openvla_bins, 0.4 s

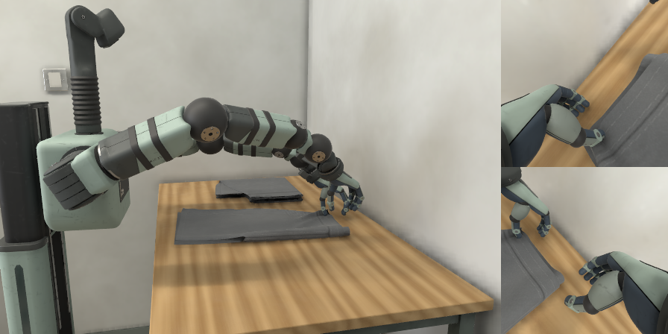R 241 102 1080, -3 92 39, 94 -11 32, 40, tips 13 13 104, 18 65 105, 3 65 105, -11 66 102. L 262 140 1266, 4 100 -1, -100 4 8, 44, tips 13 -11 104, 18 -68 105, 3 -68 105, -10 -69 103. Base. Camera 419, -1 -98 -20

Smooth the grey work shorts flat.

133 133 141 128 128 128 126 128 128 128 128 128 128 128 128 128 128 128 128 125 125 142 128 128 128 139 127 129 128 128 128 128 128 128 128 128 128 128 128 128 128
